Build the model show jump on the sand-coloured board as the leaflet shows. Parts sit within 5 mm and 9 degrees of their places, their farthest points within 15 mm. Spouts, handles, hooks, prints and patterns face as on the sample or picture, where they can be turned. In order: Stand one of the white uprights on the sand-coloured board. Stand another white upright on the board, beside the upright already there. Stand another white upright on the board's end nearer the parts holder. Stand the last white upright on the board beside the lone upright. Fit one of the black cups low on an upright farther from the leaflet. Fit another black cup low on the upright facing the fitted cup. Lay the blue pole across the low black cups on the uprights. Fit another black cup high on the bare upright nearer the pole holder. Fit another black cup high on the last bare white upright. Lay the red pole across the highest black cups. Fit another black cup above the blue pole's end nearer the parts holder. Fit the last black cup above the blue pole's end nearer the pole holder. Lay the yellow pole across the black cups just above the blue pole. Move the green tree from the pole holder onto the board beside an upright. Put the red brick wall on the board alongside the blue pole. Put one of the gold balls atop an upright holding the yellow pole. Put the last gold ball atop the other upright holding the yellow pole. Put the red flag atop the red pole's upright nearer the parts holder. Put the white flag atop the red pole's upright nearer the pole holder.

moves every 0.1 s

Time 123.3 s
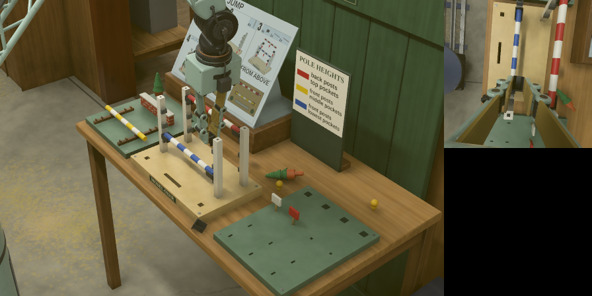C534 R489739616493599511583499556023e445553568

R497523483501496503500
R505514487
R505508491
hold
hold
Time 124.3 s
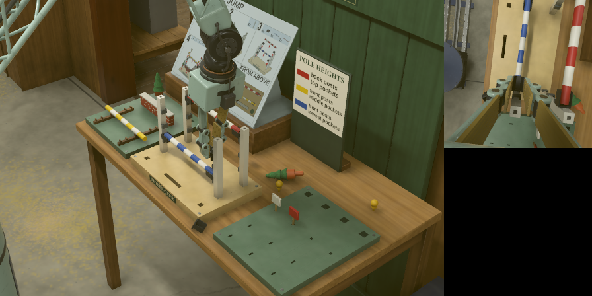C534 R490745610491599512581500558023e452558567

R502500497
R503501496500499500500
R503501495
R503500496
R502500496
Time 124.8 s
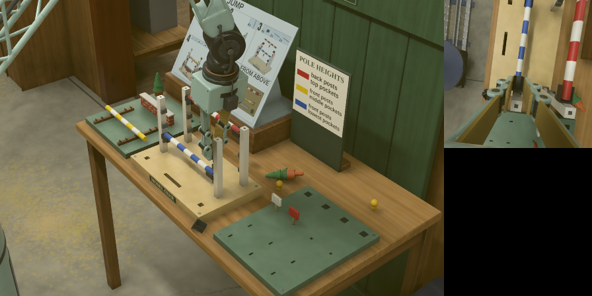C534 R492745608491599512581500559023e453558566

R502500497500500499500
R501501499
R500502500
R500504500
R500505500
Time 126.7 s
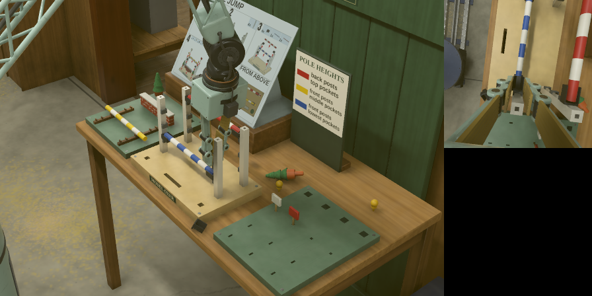C534 R492749608492599512581500559023e455561567

R500500500500500500517
hold
hold
hold
hold
hold
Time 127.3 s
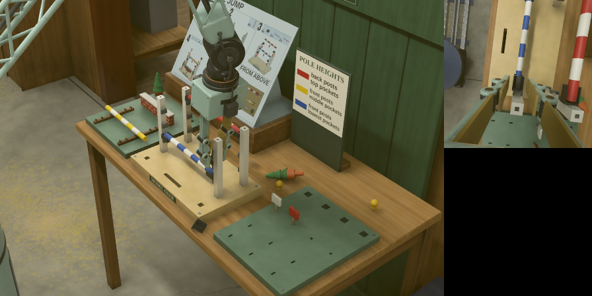C534 R492749608492599512581500559040e455561567

R499493502
R496486505
R489480514
R483478523
R479477528500498500500
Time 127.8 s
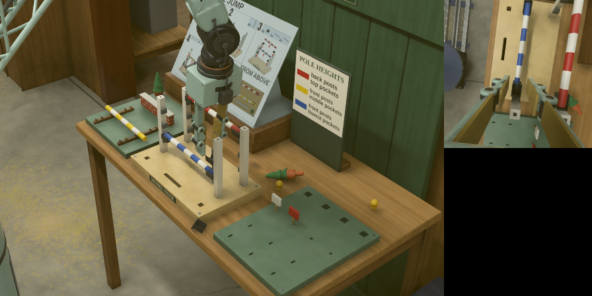C534 R488741614492599512581500559040e448555568

R479480526500496500500
R485487517499489500500
R491492506499481500493
R498498494499473500500
R502502486499466499500
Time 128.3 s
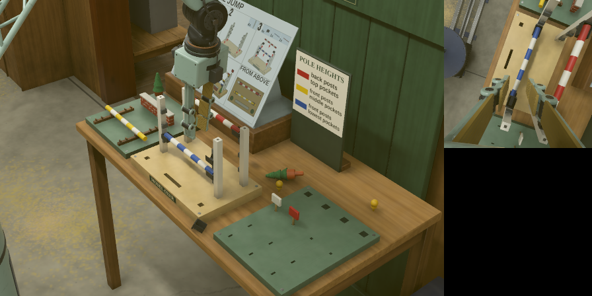C534 R481735620491599507561500579035e440552571

R503505483499463498500
R503507481499462498500
R503510481499462497500
R504513482499462497500
R503514482500462496500
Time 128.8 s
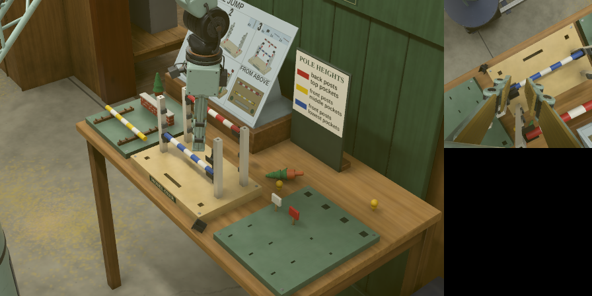C534 R482739610493600500492499600033e443553571

R503515482500462496500
R503515482500462496500
R503516483501462497500
R504515483501463498500
R503515483501465498500
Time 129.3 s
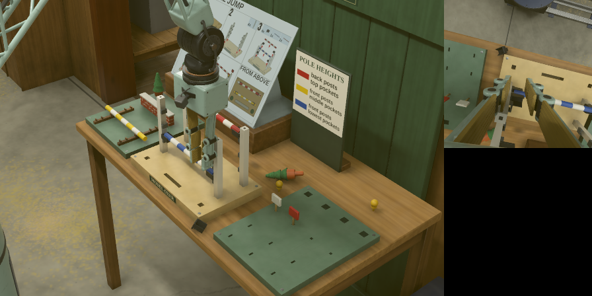C534 R484748600498600500428499569033e447556570

R503514485502468498500
R502512486502471498500
R503511487502472498500
R502511488502474499500
R502510489502476500500
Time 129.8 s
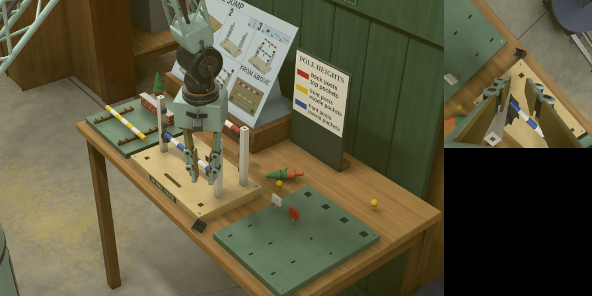C534 R485755593500600504402500520033e453559567

R502510489501477500500
R502510489501478500500
R501510490502478500500
R501509490502477500500
R502509489502477500500
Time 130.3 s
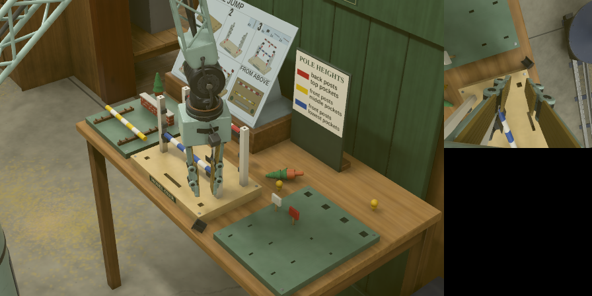C534 R486760587498600507403500476033e460563563

R502510488502476501500
R502511488501475501500
R503512487501473501500
R502513486502469501500
R502514484502468502500
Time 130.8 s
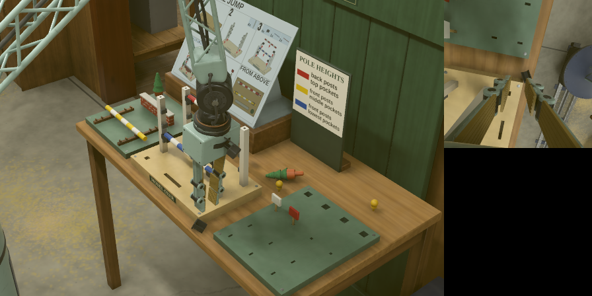C534 R487767580492599508427500431033e468568559

R502513486501471502500
R502510489501476501500
R501507492501483501500
R501504495500490500500
hold
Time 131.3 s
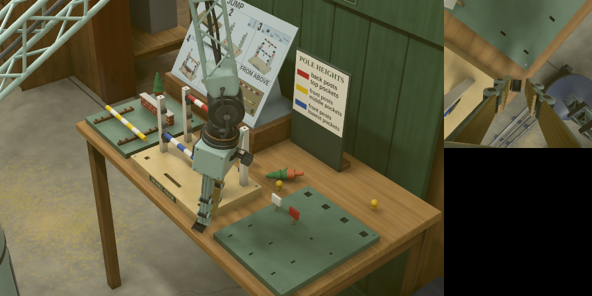C534 R488772574487599506460500408033e473574556

R499500500
R500500500500500500500
hold
R500500500
R499502500
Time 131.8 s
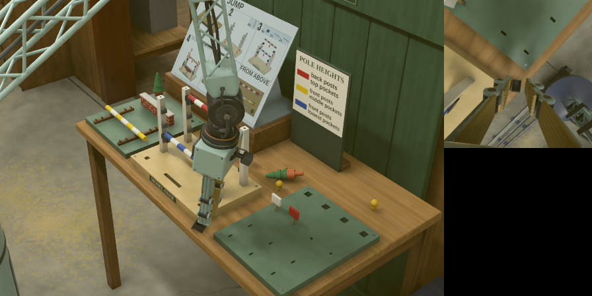C534 R488772574487599506461500408033e473574556

R498508501499500500500
R498514501499500499500
R497519501
R496520501499499499500
R498516501
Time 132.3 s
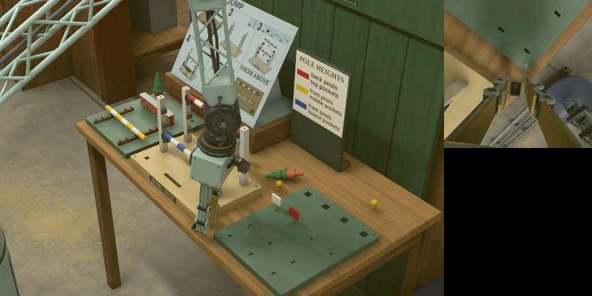C534 R487779575488599504461499408033e476580560

R499511501500500499500
R500505499
R500501500
hold
R500500500500500500467
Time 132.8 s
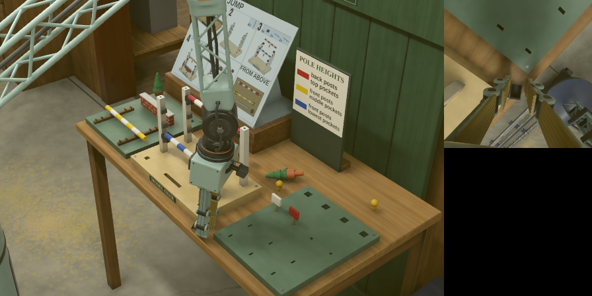C534 R487782575488599504461499408033e477582561

hold
hold
hold
hold
hold
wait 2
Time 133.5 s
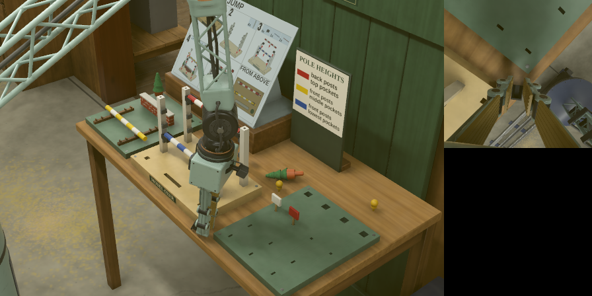C534 R487782575488599504461499408022e477582561

R500494500
R500486500
R500474499500501499500
R500465499499502499500
R500456498498505498500
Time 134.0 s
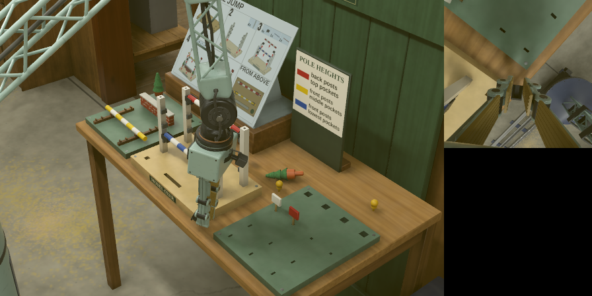C534 R487772575490599504460500408022e471573559

R499452498497507496500
R496453505496508495500
R494458515496509495500
R492470526495509495500
R490479535495508495500
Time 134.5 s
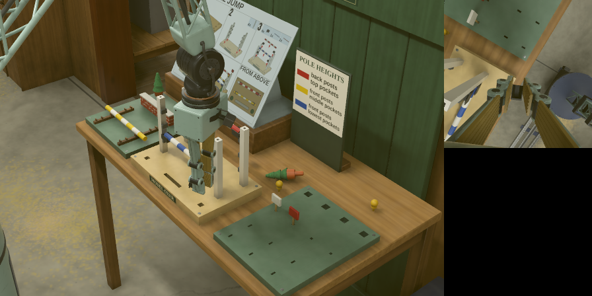C534 R484749580500600500446500416022e451553559

R488487543496508495500
R485491547496508495500
R485495550497508496500
R484496551497508496500
R485497550497508496500
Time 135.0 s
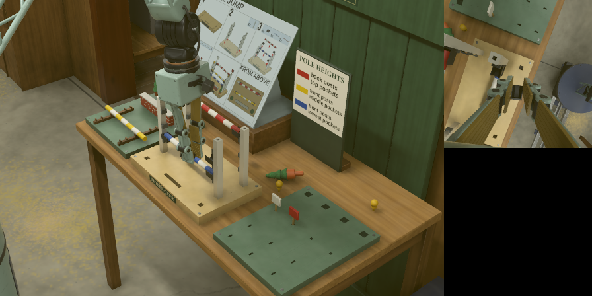C534 R477743606508599490433498425022e435553578

R485497550497508496500
R485497551497508496500
R485496551497507496500
R485497549497507496500
R485497546497507496500
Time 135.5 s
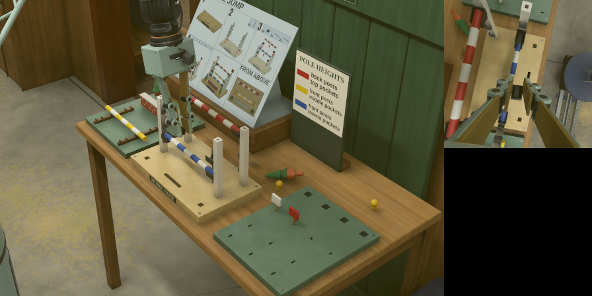C534 R469741633513597480423497437022e423560597

R486501540498505497500
R486506532499503498500
R488509522
R491508515
R494505508
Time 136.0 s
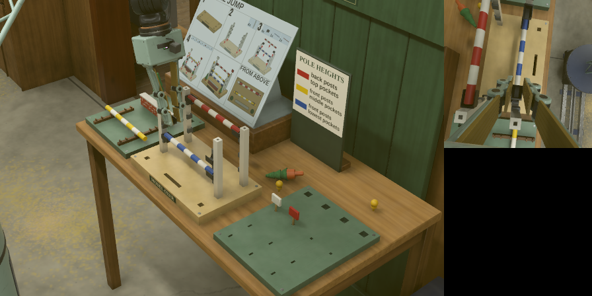C534 R462744650516596475419498441022e416568609

hold
hold
hold
hold
R499500502
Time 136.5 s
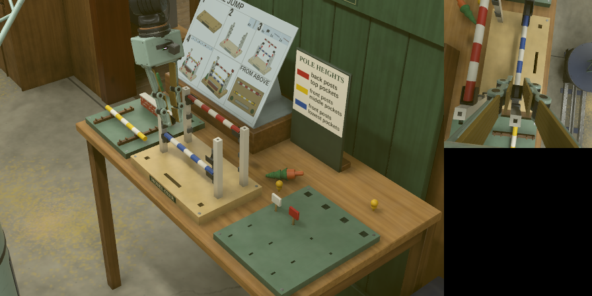C534 R462744650515596477419498441022e416568609

R497500504
R495500505
R496500505499501499500
R498500503
R499501501500500500500
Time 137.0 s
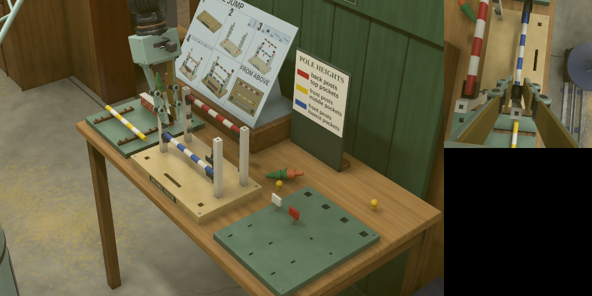C534 R460744652516596475419498442022e414569611

R500500500
hold
hold
R499500500
R498500501
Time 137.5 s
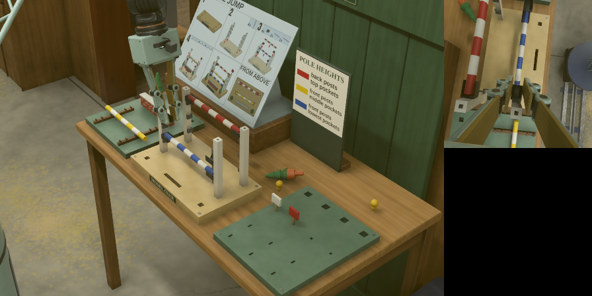C534 R460744652516596476419498442022e414568610

R499501501
R500503500
R500504500
R500504500
R500503500
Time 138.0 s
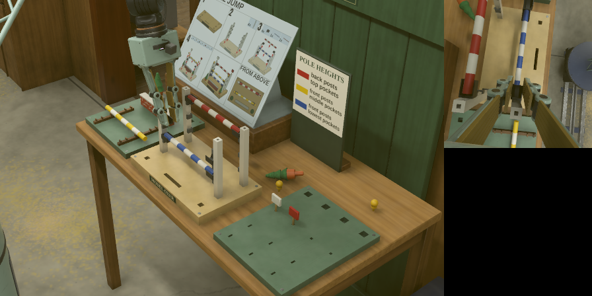C534 R460746653515596476419498442022e415569611

R500503500
hold
hold
hold
R500504500
R499507500501499500500
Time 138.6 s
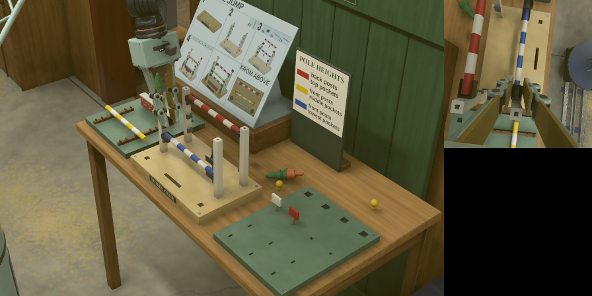C534 R460747653515596476419499441022e415570612

R499509500501499499500
R499509499
hold
hold
R500502500499500500511
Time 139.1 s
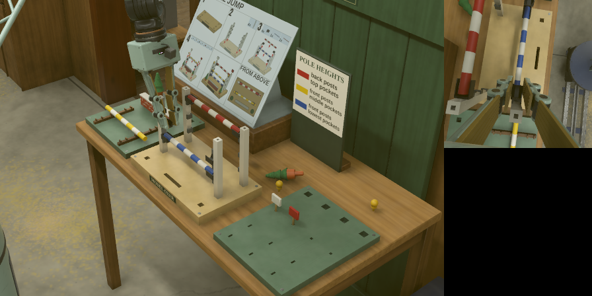C534 R459749652516596477419499441022e415570612

R500500500499500500517
hold
hold
hold
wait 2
R500494500
